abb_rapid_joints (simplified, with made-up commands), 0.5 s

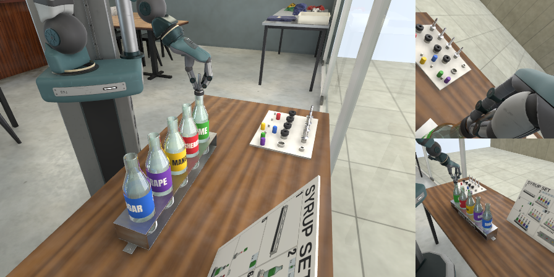R joints -62 2 141 -2 0, 236 367 242, 1 2 -100, 47 88 2, 1, tips 15 37 125, 24 53 125, 6 53 124. Torso joints 628. Base. Camera 935 236 506, -82 18 -54, 22 97 -1
MoveAbsJ [-62.3,2.0,141.5,-1.7,0.2], v10, fine, tool0;
g_MoveTo 0.7;
Set_thumb [15.4,37.3,125.0];
Set_index [24.4,52.7,125.3];
Set_middle [6.0,53.3,124.0];
Set_torso [628.5];
Set_base [0.0,0.0,0.0];

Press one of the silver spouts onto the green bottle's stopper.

MoveAbsJ [-62.3,-1.9,140.0,4.9,0.0], v60, fine, tool0;
g_MoveTo 30.5;
Set_thumb [15.3,23.5,124.1];
Set_index [24.3,71.5,124.8];
Set_middle [6.9,71.4,124.4];
Set_base [0.2,0.0,0.0];
